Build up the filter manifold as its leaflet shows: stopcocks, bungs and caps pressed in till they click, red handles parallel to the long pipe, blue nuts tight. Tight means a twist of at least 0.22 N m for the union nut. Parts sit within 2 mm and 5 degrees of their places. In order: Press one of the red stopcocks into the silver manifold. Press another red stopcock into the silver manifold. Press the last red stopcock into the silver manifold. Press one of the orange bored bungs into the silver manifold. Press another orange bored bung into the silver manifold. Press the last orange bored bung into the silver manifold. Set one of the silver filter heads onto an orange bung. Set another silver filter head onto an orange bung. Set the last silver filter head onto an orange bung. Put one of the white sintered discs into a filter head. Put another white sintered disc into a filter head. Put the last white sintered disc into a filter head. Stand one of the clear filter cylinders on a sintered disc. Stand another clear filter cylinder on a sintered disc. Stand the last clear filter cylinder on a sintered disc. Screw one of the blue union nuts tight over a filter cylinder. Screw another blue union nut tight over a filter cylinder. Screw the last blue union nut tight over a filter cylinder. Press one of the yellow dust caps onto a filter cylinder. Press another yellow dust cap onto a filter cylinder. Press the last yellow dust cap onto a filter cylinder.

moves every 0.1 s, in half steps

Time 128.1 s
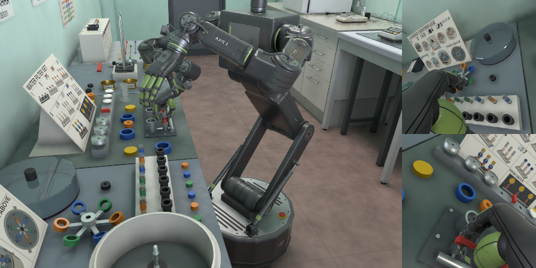C528 R470646553500600497401499485006t515536623i523557625m506558625r490543556l478541551e448593618 L474592480500600500576500565096t515512623i521394624m504394625r487393622l472396602e562573477

R503486501t504527488e497488497
R503486501t504526489i498487495m499487494
Rt503525490m498487494
Rt502522491i497488496m498488494
Rt502520492i497489496m499489495
Rt502514495i498492497m500492496
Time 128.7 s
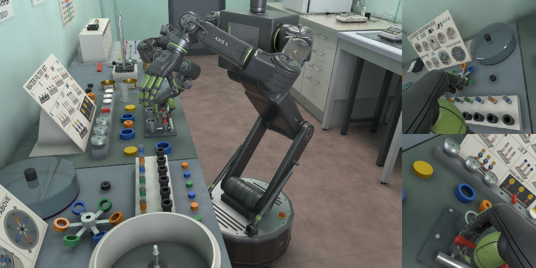C528 R470645553500600497401499485007t515536624i523558625m506558625r490543556l478541551e448592618 L474592480500600500576500565096t515512623i521394624m504394625r487393622l472396602e562573476

Rt501505499i500497499m500497499
Rt500499500i501501500m500501500
Rt500498500i501503500m500503500
Rt500496500i500505500m500505500
Rt500489499i500511499m500511499r500498504l500500503
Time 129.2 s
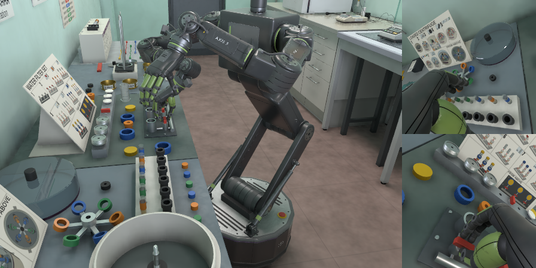C528 R470644553499600497401499485015t515532624i524562625m506562626r490543556l478541551e448592618 L475592480500600500576500565096t515512623i521394624m504394625r487393622l472396602e562573476

Rt500491500i500509500m500509500r500499504l500499503
Rm500505500r500498507l501498506
Rl500499503
Rr500500504l500500503
Rr500500502l500500502
Rr500500502
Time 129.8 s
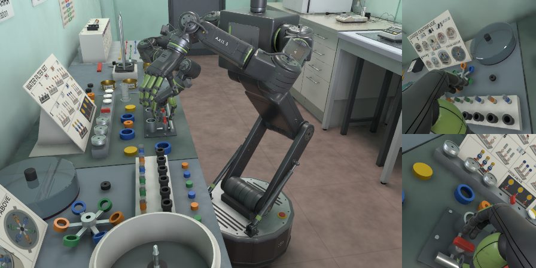C528 R470644553500600497401499485030t515524624i524569625m506569625r490541564l478540557e448592618 L475592480500600500576500565096t515512623i521394624m504394625r487393622l472396602e562573476

R501494502r500500502
R499474503r500500502l501500501e493478498
R493454504500494500500e484448503
R463458515500472500500e477440557
R429474528502450499500l500499501e479450617
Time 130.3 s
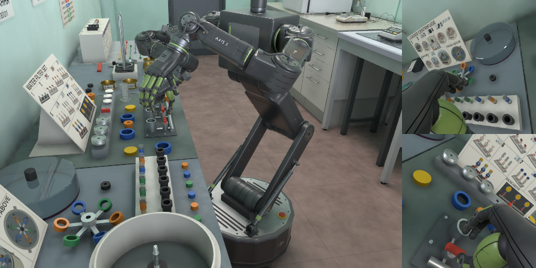C528 R466637554500600497403499476030t515524624i524569625m506569625r490540566l479540559e445583623 L475592480500600500576500565096t515512623i521394624m504394625r487393622l472396602e562573476

R411484537502438499500e491462651
R407488538500432500500
R405490539501432502500
R405492539501432502500
R416492533498438501500
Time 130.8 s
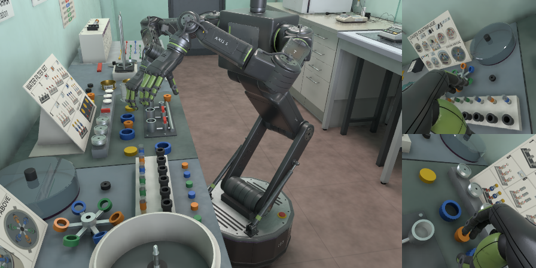C528 R443635563501600499430500429030t515524624i524569625m506569625r490540566l479539560e447574659 L474592481500600500576500565096t515512623i521394624m504394625r487393622l472396602e562573476

R424490530498446501500
R427490527499450503500
R433494525501452502500
R435494527501452502500
R437492526501452502500
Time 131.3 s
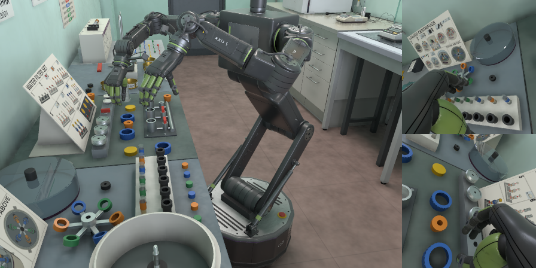C528 R422633570501600499473500404030t515524624i524569625m506569625r490540566l479539560e449571666 L474592481500600500576500565096t515512623i521394624m504394625r487393622l472396602e562573476

R433492527501450502500
R434492525501450502500
R451502519500460500500
R472510512500474500500
R487508506501486502500
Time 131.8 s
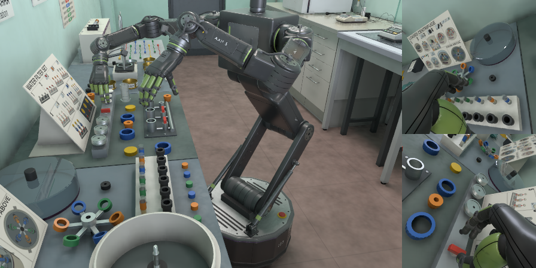C528 R405634577501600499516499401030t515524624i524569625m506569625r490540566l479539560e446575657 L474592481500600500576500565096t515512623i521394624m504394625r487393622l472396602e562573476

hold
hold
hold
R495522498
R489546493
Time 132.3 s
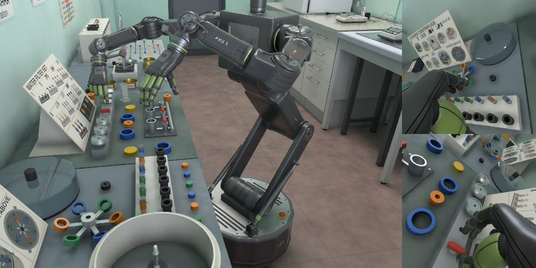C528 R404636577500600500518499402030t515524624i524569625m506569625r490540566l479539560e446576655 L475592481500600500576501565096t515512623i521394624m504394625r487393622l472396602e562573476

R494552494
R499542498
R503522501
R504504499
hold
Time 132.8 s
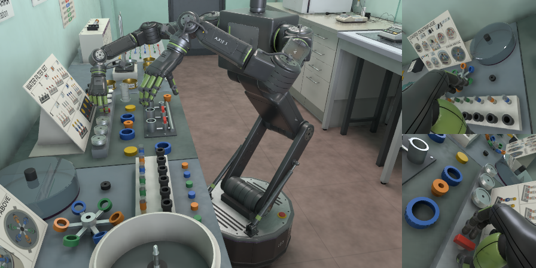C528 R402646576500600499517499402030t515524624i524569625m506569625r490540566l479539560e446580652 L474592481500600500576500565096t515512623i521394624m504394625r487393622l472396602e562573476

hold
Rt500505500i500494500m500494500
Rt500511500i500488500m500488500
Rt500511500i500488500
Rt500506501i499494500m500494500
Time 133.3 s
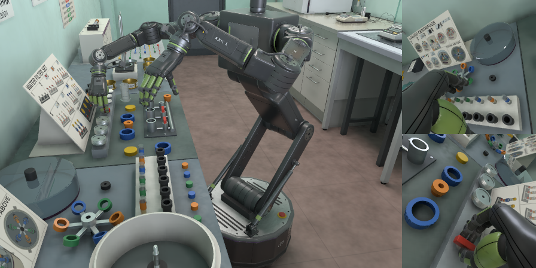C528 R403646576500600499518499402010t515533624i524559626m506559626r490540566l479539560e446580652 L474592481500600500576500565096t515512623i521394624m504394625r487393622l472396602e562573476

Rt500503500i499497499m500497499
Rt501505498i499495498m500496498r500500499
Rt502518493i498490496m499491495r500500497l501501498
Rt503525489i498486495m499487494
R503492501t503523490i498487495m499488494r500500497l501500497
